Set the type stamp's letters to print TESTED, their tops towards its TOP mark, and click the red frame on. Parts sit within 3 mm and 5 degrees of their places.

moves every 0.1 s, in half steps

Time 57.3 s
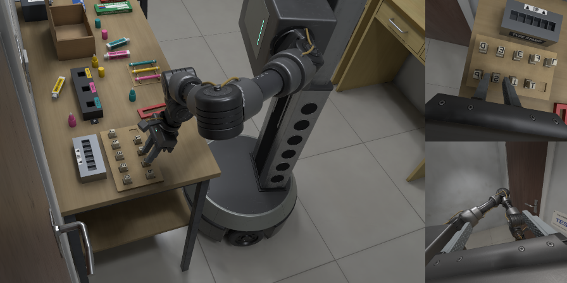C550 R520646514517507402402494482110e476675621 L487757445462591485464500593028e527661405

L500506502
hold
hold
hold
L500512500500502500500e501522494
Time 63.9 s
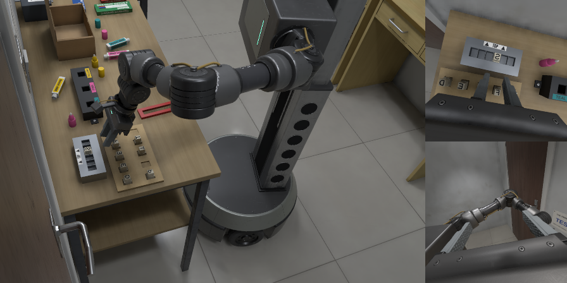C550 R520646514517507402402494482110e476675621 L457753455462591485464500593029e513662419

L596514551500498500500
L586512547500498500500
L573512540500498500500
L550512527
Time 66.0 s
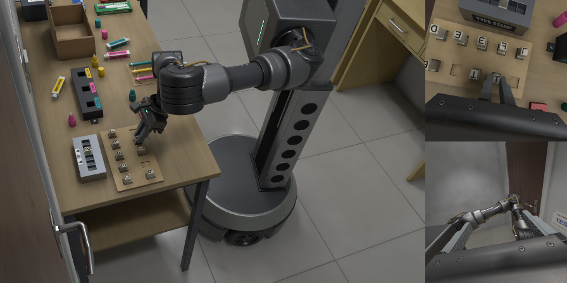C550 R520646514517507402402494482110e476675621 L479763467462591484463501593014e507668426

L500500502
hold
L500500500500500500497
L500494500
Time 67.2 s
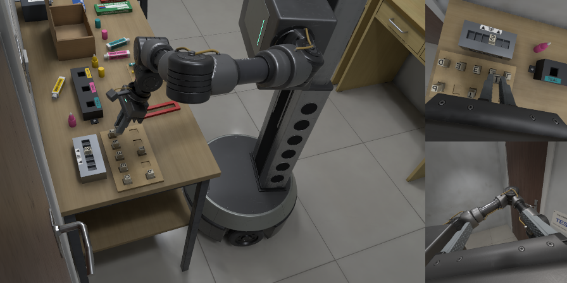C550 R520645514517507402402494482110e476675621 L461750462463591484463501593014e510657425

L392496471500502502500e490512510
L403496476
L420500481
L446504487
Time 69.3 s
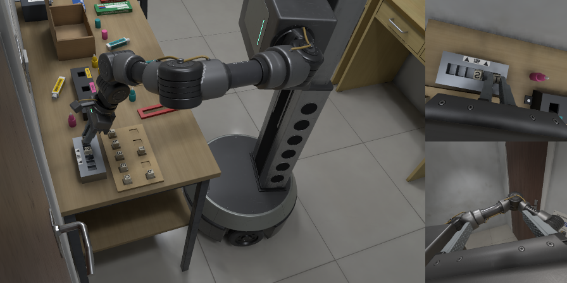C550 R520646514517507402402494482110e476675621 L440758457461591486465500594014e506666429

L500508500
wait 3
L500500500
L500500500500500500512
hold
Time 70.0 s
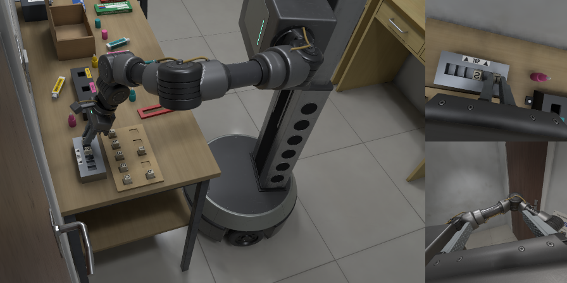C550 R520646514517507402402494482110e476675621 L440759457461591486465500594014e506667429

hold
hold
L500496500500500500507
L500490500
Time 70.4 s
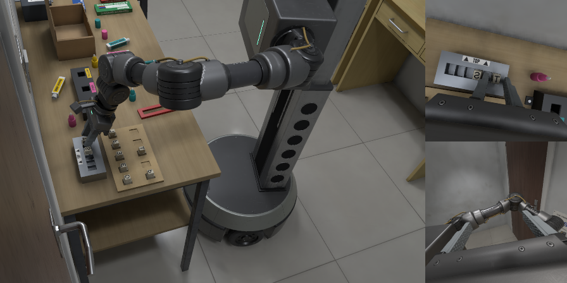C550 R520646514517507402402494482110e476675621 L440759457461591486465500594033e506667429

L502480500
L504470499
L514470493500500500496
L533478480
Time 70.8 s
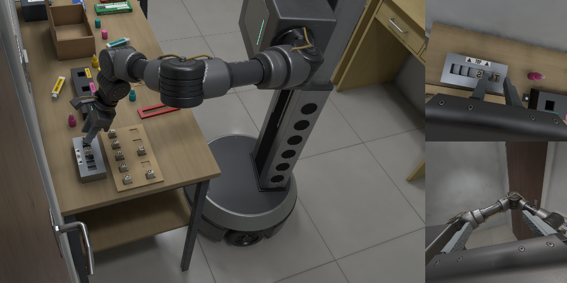C550 R520646514517507402402494482110e476675621 L441754457461591486465500594033e507663427

L556496467500498500500e531484457
L573508454
L584514448500498502500
L589516447498498502500
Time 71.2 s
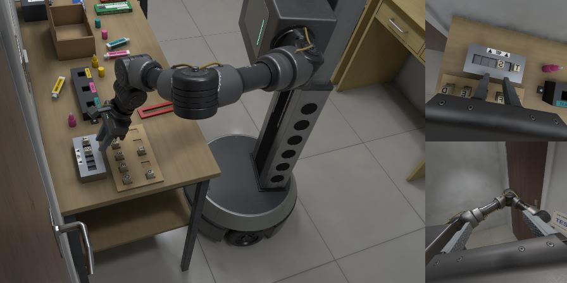C550 R520646514517507402402494482110e476675621 L453754449461591485464500593029e516662416

L584514450
L572510458500498500500
L552510468
L530512482500498500500
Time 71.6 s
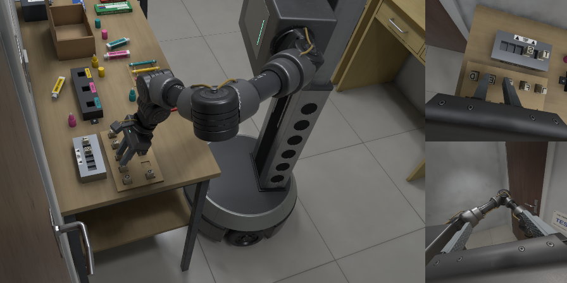C550 R520646514517507402402494482110e476675621 L469756440460590484463500593029e526664405

L512512492
L502508498
L500506500
hold
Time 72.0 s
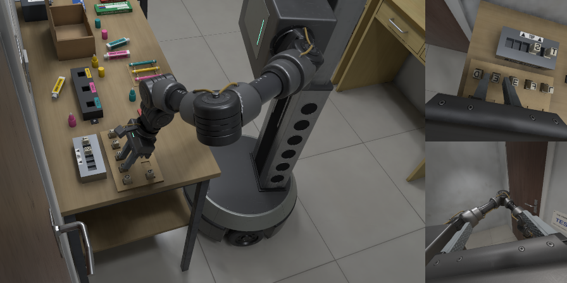C550 R520646514517507402402494482110e476675621 L471758438460590484463500593029e527665404

hold
hold
hold
L500510500500504500500
L500522500498508500500
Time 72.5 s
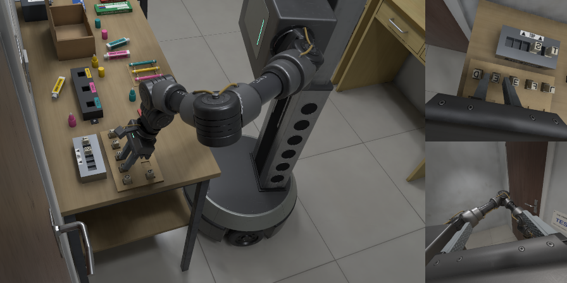C550 R520646514517507402402494482110e476675621 L471760438460590484464500593029e527666404

L500526500498508500500
L498518502500506500500
L500510502
hold
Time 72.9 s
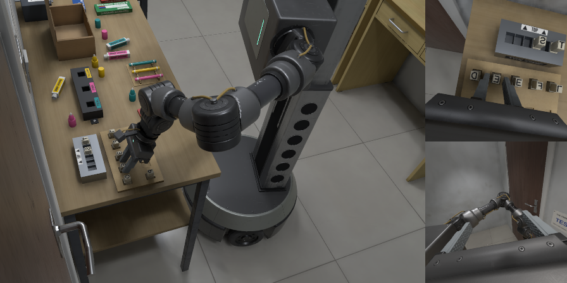C550 R520646514517507402402494482110e476675621 L471763438460590486467501595029e527668403

hold
L500500500500502500483
hold
hold
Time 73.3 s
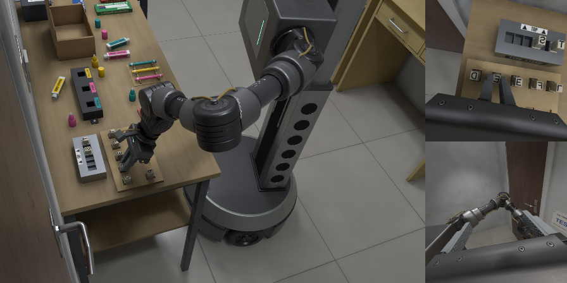C550 R520646514517507402402494482110e476675621 L471763438460590486468501595014e528669403

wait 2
L500500500500500500497
L500498500
L500488500
L500476500e502478502
L498456500
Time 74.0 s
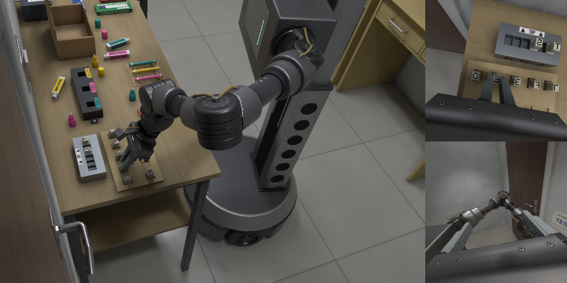C550 R520646514517507402402494482110e476675621 L471761438460590486468500595014e528667403

L489444502
L469446502500498500500
L445458501500496500500
L420476500500496500500
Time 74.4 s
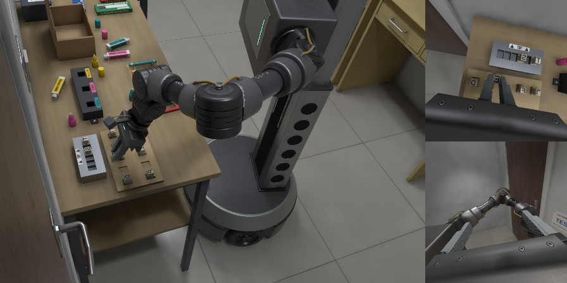C550 R521645514517507402402494482110e476675621 L465751438459590486467500594014e527661405

L410488500500496500500
L420496500e459500540
L439500500500498502500
L465504499
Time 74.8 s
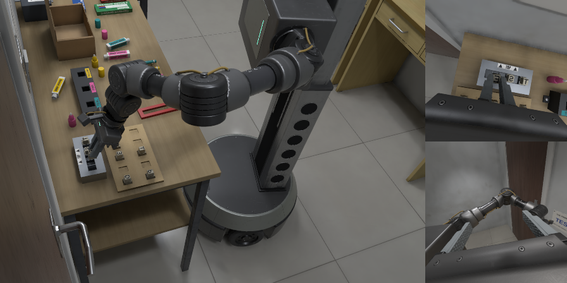C550 R520646514517507402402494482110e476675621 L448750438460590485465500594014e519660413

L486506499
L498506500
L500504500
L502502500
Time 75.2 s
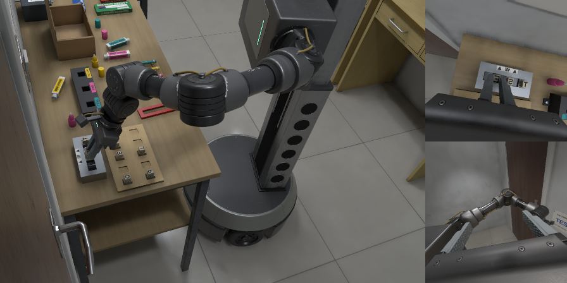C550 R520646514517507402402494482110e476675621 L447751438459590485465500594014e518662414

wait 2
L500500500
hold
L500504500
L500510500
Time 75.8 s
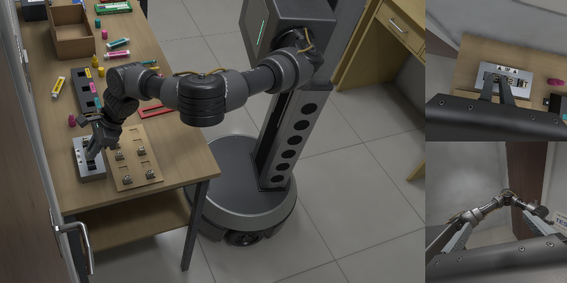C550 R520646514517507402402494482110e476675621 L447752438459590485465500594014e518662414

L502516500
L502522500
L502522500
L500520500
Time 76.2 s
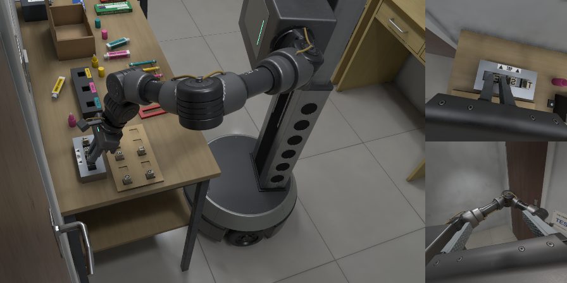C550 R520646514517507402402494482110e476675621 L448756438460590485465500594014e517664414

L500514500
L500514500
L500514500
L500510500
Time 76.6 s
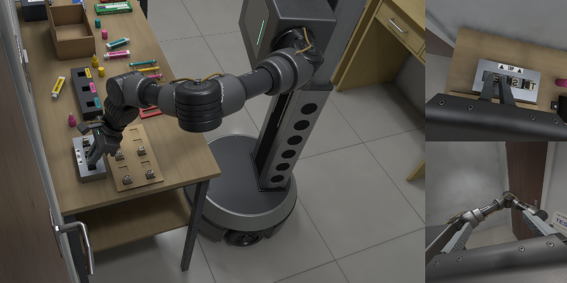C550 R520646514517507402402494482110e476675621 L447759438459590485465500594014e517666414

L500506500
hold
hold
L500500500500500498512
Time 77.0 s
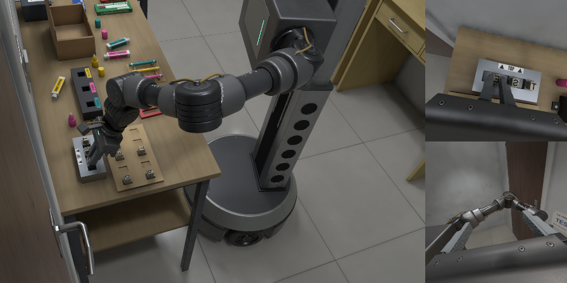C550 R520645514517507402402494482110e476675621 L447759438459590485465500594014e517667414

hold
hold
hold
hold
hold
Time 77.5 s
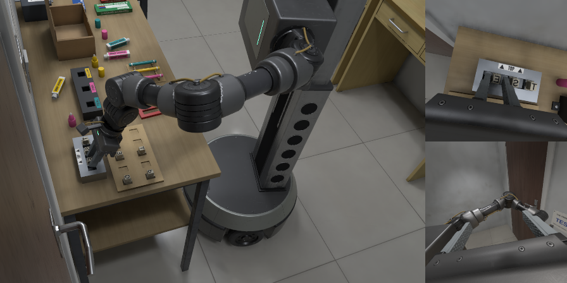C550 R520646514517507402402494482110e476675621 L447759438460590485465500594026e517667414

L500496500500500500507
L500490500
L502478500
L504466499500504500500
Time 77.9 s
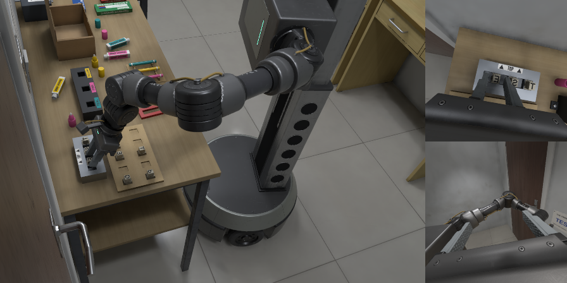C550 R520646514517507402402494482110e476675621 L447757438460590485465500594033e517666414

L511466496500516500496
L522478490500536500500
L538494485500560500500e566492440
L551508480500580500500e585510426
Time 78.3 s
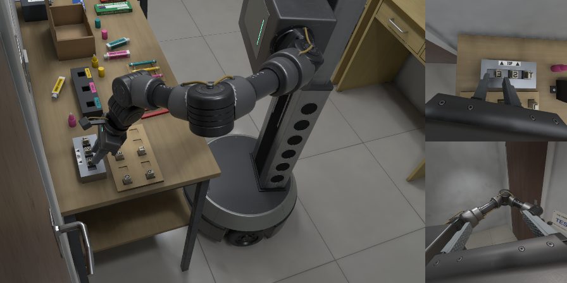C550 R520646514517507402402494482110e476675621 L452752437458590494488501599029e525663406

L559512480502592500500e594530423
L562514478502594500500e584532438
L560512478500594500500
L557508479500596500500
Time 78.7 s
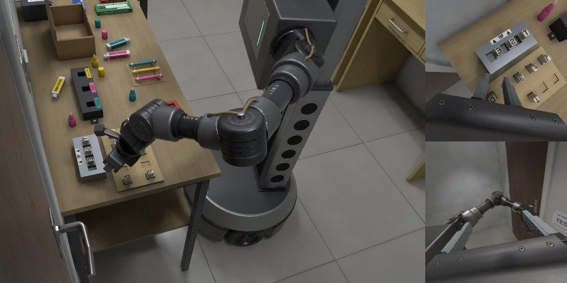C550 R520646513517507402402494482110e476675621 L464755432463590521550501586029e542667394

L555506481500592498500e526514485
L551508482500582498500
L540510486500562500500
L524510491500538500500
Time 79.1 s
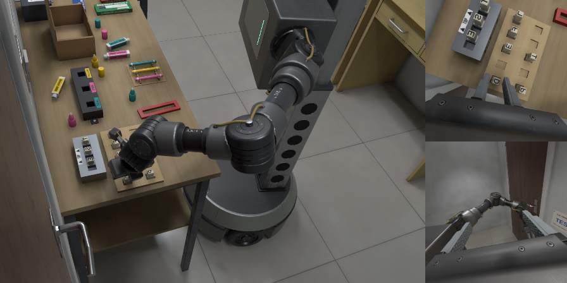C550 R520646514517507402402494482110e476675621 L474757428480590538589500546029e546669392

L511510496500518500500e496510501
L504508499e500514498
L502506500500502500500e498512502
hold
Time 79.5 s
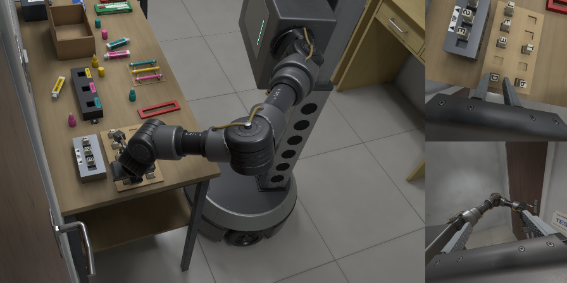C550 R520646514517507402402494482110e476675621 L476758428484590540593500538029e545671392

hold
hold
hold
L498512500
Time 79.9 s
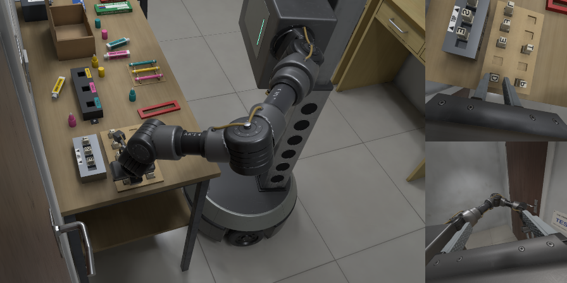C550 R520646514517507402402494482110e476675621 L476758428484590540593500538029e545671392

L496524499
L496526499
L498518500
L500510502
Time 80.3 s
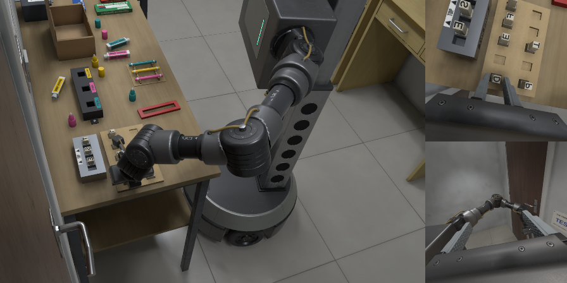C550 R520646514517507402402494482110e476675621 L475763428484590540593500538029e544673392

hold
L500500500
L500500500500500500483
hold
hold
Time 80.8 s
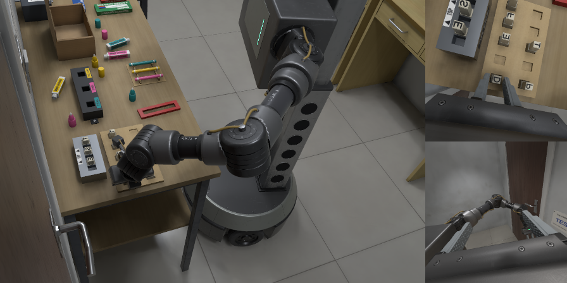C550 R520646514517507402402494482110e476675621 L475763428483590540593500538022e543674392

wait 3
L500500500500500500495
hold
L500498500
L500488500
L500474500
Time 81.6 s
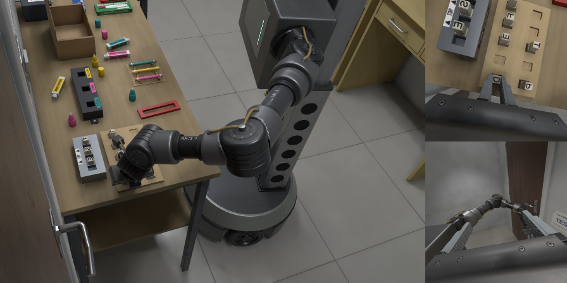C550 R520646514517507402402494482110e476675621 L475763428484590540593500538016e544673392

L496454501
L489442504
L465446509500502500500
L440460514
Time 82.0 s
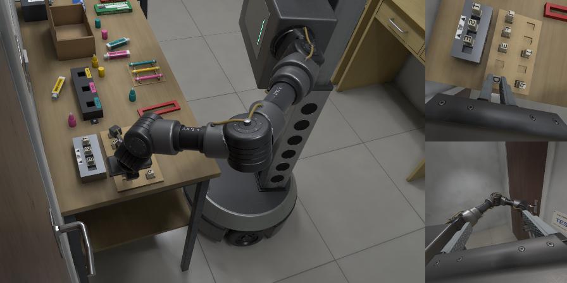C550 R521645514517507402402493482110e476675621 L472753428483590540593501537016e543669393

L414476519500502498500
L404490521500502500500
L414498519
L434500515500502502500
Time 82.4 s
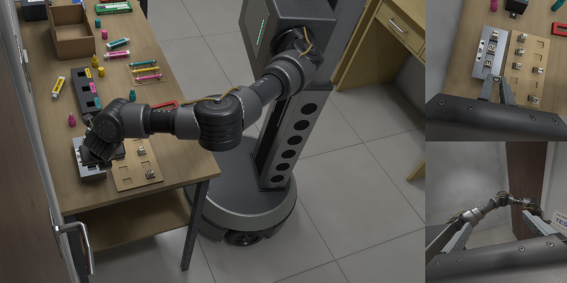C550 R520646514517507402402494483110e476675621 L454750432485590540593500536016e527667404

L461504508
L483506503
L496508499
hold
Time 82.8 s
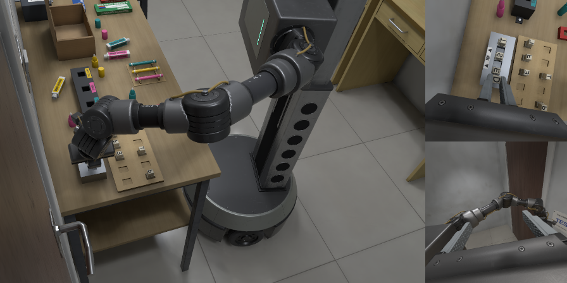C550 R520646514517507402402494482110e476675621 L449751433485590540594500535016e522668408

hold
hold
L502506500
L500514500
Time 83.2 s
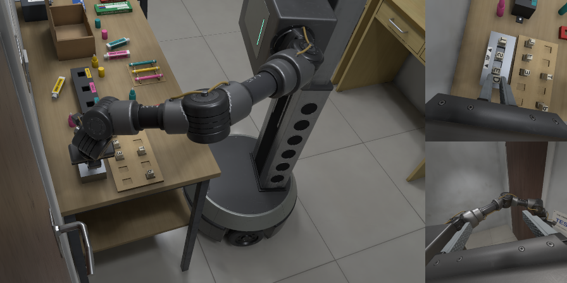C550 R520646514517507402402494482110e476675621 L449752433485590540594500535016e522669408

L500522500
L500522500
L500520500
L500516500
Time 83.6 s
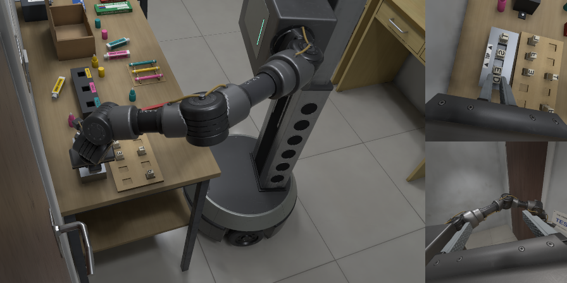C550 R520646514517507402402494482110e476675621 L449756433485590540594500535016e521671409

L500514500
L500514500
L500512500
L500508500
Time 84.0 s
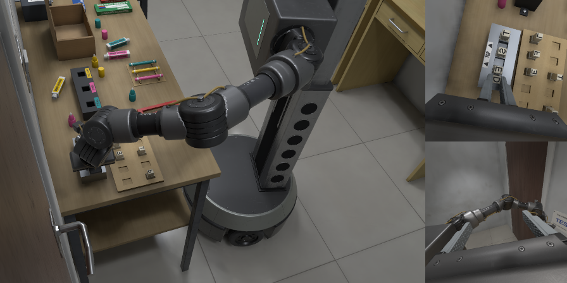C550 R520646514517507402402494482110e476675621 L449759433485590540594500535016e521673409

hold
hold
hold
L500500502500500498510
hold
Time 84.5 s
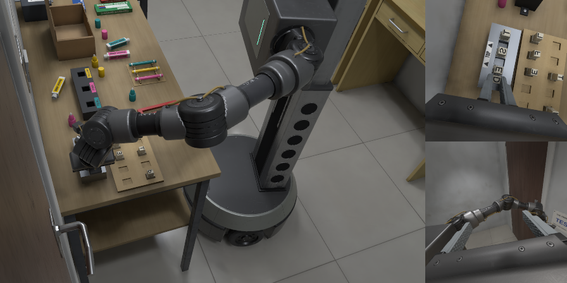C550 R520646514517507402402494482110e476675621 L449759433485590541594500535016e520673409

hold
hold
hold
hold
L500496500500500502507
